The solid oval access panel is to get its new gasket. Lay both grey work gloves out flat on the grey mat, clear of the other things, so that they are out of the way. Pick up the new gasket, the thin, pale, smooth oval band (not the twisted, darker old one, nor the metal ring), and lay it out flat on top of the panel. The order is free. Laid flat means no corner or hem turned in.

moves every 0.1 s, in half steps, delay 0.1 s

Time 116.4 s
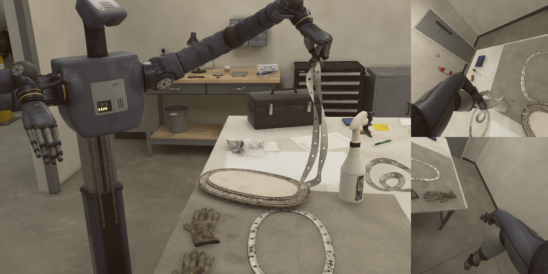C519 R394592497500600500558500418096t515488623i521606624m504606625r487607622l472604602e300561513 L586555578508600506434500575000t507441615i522476612m506452563r490457556l478458551e524536653

L500498500500478500500
L500500500502476499500
L500500500502474499500
L498500501500474500500
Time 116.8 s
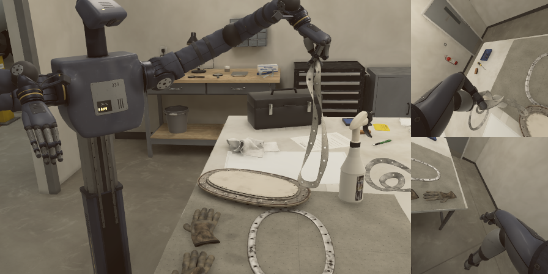C519 R394592497500600500558500418096t515488623i521606624m504606625r487607622l472604602e300561513 L586555578506599508421500562000t507441615i522476612m506452563r490457556l478458551e523534652

L499500503500474500500
L499498503500472500500
L500498500500472500500
L500500500500472500500
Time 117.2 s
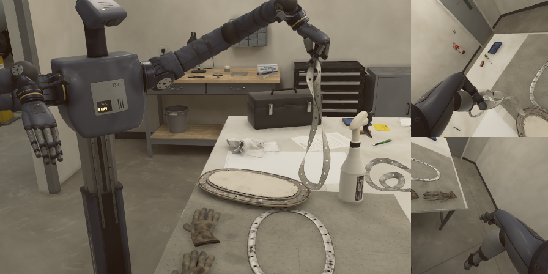C519 R394592497500600500558500418096t515488623i521606624m504606625r487607622l472604602e300561513 L586555578505600509410500545000t507441615i522476611m506452563r490457556l478458551e522531651

L498500501500472500500
L499500503502470499500
L498500501502470499500
L498500501500470500500
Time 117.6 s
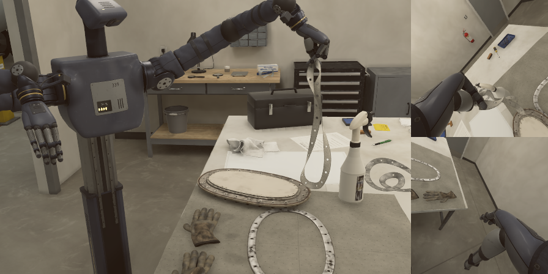C519 R394592497500600500558500418096t515488623i521606624m504606625r487607622l472604602e300561513 L586555579503599510403500524000t507441615i522476611m506452563r490457556l478458551e521528647

L500500500500472500500
L501500502500472500500i502509493e501496478
L499500503500472500500
L499500503500472500500
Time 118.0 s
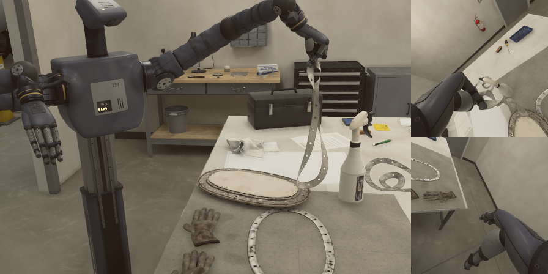C519 R394592497500600500558500418096t515488623i521606624m504606625r487607622l472604602e300561513 L586555579500600510400500502000t507441615i522474613m506452563r490457556l478458551e521527643

L498500501502472499500i502511490
L498500501502474499500i503512490
L498498501500474500500
L498500501500476500500i502510491
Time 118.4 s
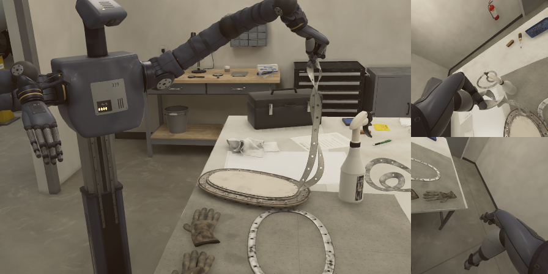C519 R393592497500600500558500418096t515488623i521606624m504606625r487607622l472604602e300561513 L585555579499599510402500482000t507441615i522474613m506452563r490457556l478458551e520525637

L501500502500478500500i503512490
L501500502500478500500
L499500503500480500500i502510491
L498500501500482500500i503512490
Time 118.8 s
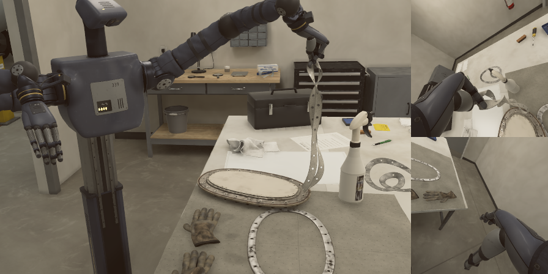C519 R394592497500600500558500418096t515488623i521606624m504606625r487607622l472604602e300561513 L585555580497600509406500466000t507441615i522474613m506452563r490457556l478458551e520524633

L498500501500484500500
L497504503500490500500i502510491
L493512505i503512490
L490516508
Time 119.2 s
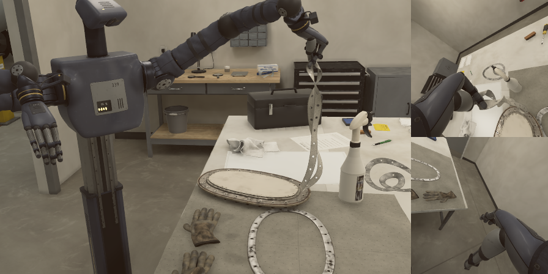C519 R393592496500600500558500418096t515488623i521606624m504606625r487607622l472604602e300561513 L584556580496600509409500459000t507441615i522475612m506452563r490457556l478458551e520524632

L488518509i502510491
L488520509i503512490
L489522506
L489520504i502510491
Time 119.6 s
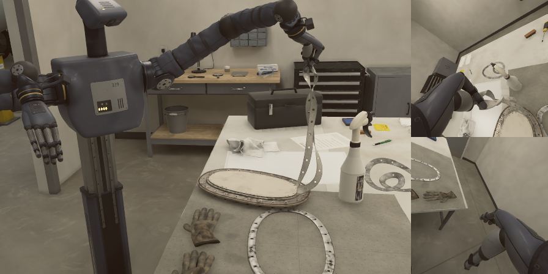C519 R394592497500600500558500418096t515488623i521606624m504606625r487607622l472604602e300561513 L582561581496600509409500459000t507441615i522474613m506452563r490457556l478458551e521525636

L489518506i503512490
L489516506
L491514505501500502500i502510491
L495508504i503512490
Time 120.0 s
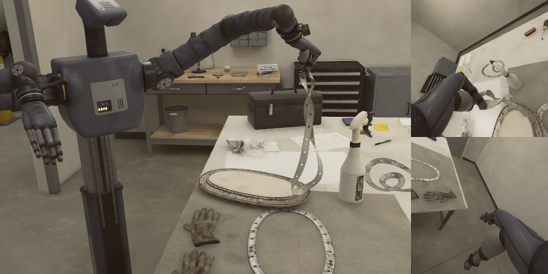C519 R394592497500600500558500418096t515488623i521606624m504606625r487607622l472604602e300561513 L580564583496599509409500459000t507441615i522474613m506452563r490457556l478458551e521526639

L498504501
Li502510491
Li503512490
hold
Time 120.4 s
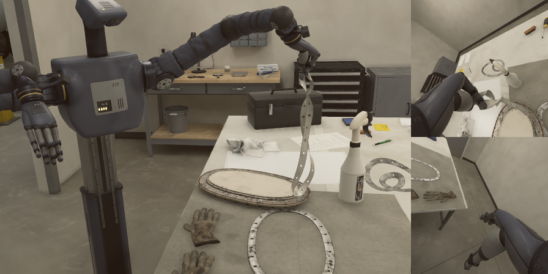C519 R394592497500600500558500418096t515488623i521606624m504606625r487607622l472604602e300561513 L580565583496599509409500459000t507441615i522475612m506452563r490457556l478458551e521527639

Li502510491
Li503512490
hold
Li502510491
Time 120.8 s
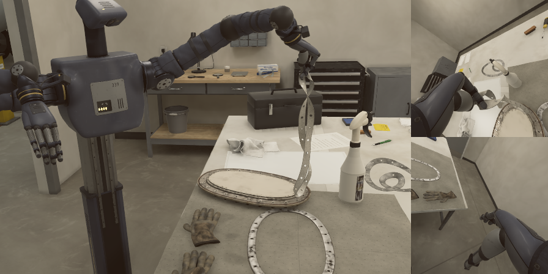C519 R394592497500600500558500418096t515488623i521606624m504606625r487607622l472604602e300561513 L579565583496599509409500459000t507441615i522474613m506452563r490457556l478458551e521527639

Li503512490
hold
Li502510491
Li503512490
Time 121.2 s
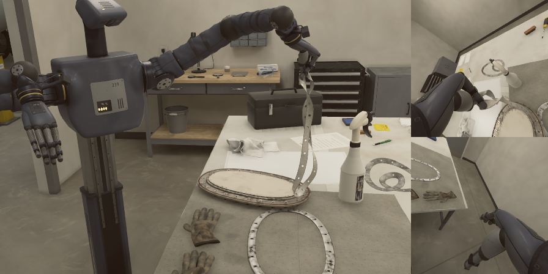C519 R394592497500600500558500418096t515488623i521606624m504606625r487607622l472604602e300561513 L579565583496599509409500459000t507441615i522474613m506452563r490457556l478458551e521527639

hold
Li502510491
Li503512490
hold
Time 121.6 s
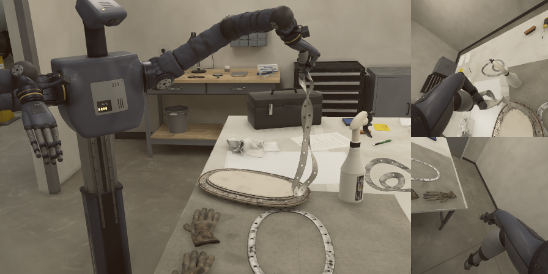C519 R394592497500600500558500418096t515488623i521606624m504606625r487607622l472604602e300561513 L579565583496599509409500459000t507441615i522475612m506452563r490457556l478458551e521527639

Li502510491
Li503512490
hold
Li502510491
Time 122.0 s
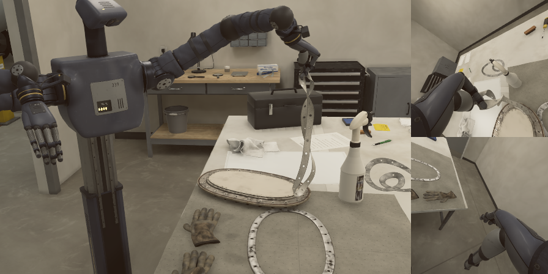C519 R394592497500600500558500418096t515488623i521606624m504606625r487607622l472604602e300561513 L579565583496599509409500459000t507441615i522474613m506452563r490457556l478458551e521527639

Li503512490
hold
Li502510491
Li503512490
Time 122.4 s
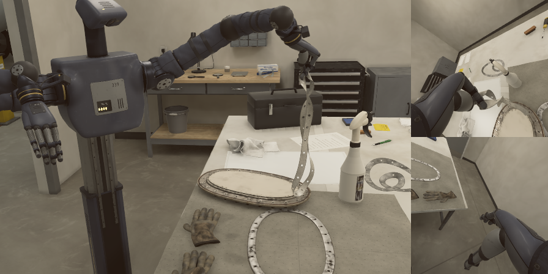C519 R394592497500600500558500418096t515488623i521606624m504606625r487607622l472604602e300561513 L579565583496599509409500459000t507441615i522474613m506452563r490457556l478458551e521527639

hold
Li502510491
Li503512490
hold
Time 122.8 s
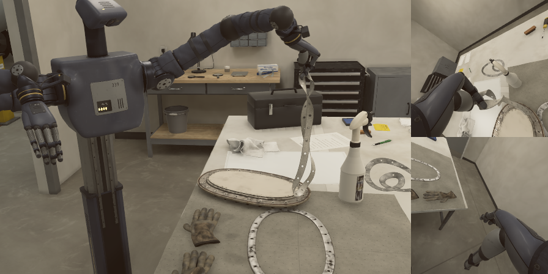C519 R394592497500600500558500418096t515488623i521606624m504606625r487607622l472604602e300561513 L579565583496599509409500459000t507441615i522475612m506452563r490457556l478458551e521527639

Li502510491
Li503512490
hold
Li502510491
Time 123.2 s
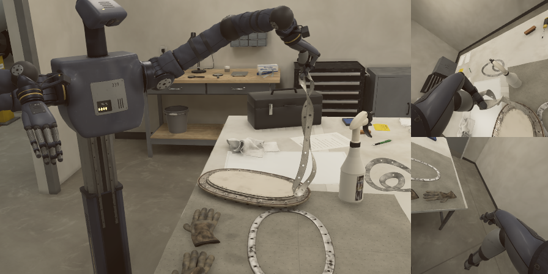C519 R394592497500600500558500418096t515488623i521606624m504606625r487607622l472604602e300561513 L579565583496599509409500459000t507441615i522474613m506452563r490457556l478458551e521527639

Li503512490
hold
Li502510491
Li503512490
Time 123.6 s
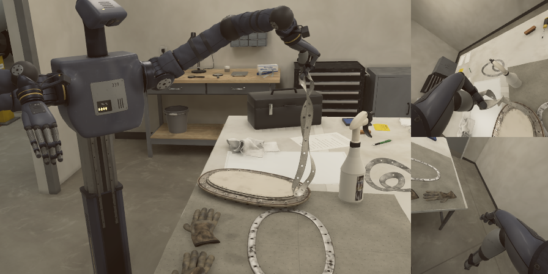C519 R394592497500600500558500418096t515488623i521606624m504606625r487607622l472604602e300561513 L579565583496599509409500459000t507441615i522474613m506452563r490457556l478458551e521527639

hold
Li502510491
Li503512490
hold
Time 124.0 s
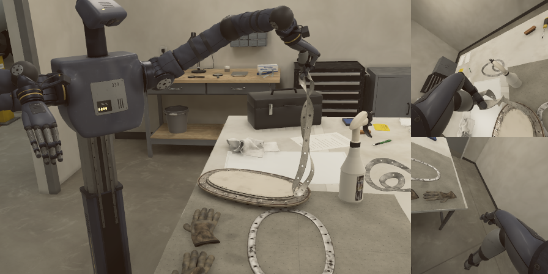C519 R394592497500600500558500418096t515488623i521606624m504606625r487607622l472604602e300561513 L579565583496599509409500459000t507441615i522475612m506452563r490457556l478458551e521527639

Li502510491
Li503512490
hold
Li502510491
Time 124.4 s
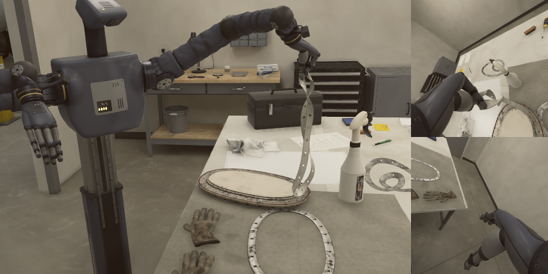C519 R394592497500600500558500418096t515488623i521606624m504606625r487607622l472604602e300561513 L579565583496599509409500459000t507441615i522474613m506452563r490457556l478458551e521527639

Li503512490
hold
Li502510491
Li503512490
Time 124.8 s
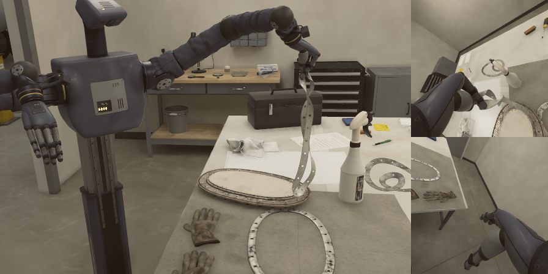C519 R394592497500600500558500418096t515488623i521606624m504606625r487607622l472604602e300561513 L579565583496599509409500459000t507441615i522474613m506452563r490457556l478458551e521527639

hold
Li502510491
Li503512490
hold
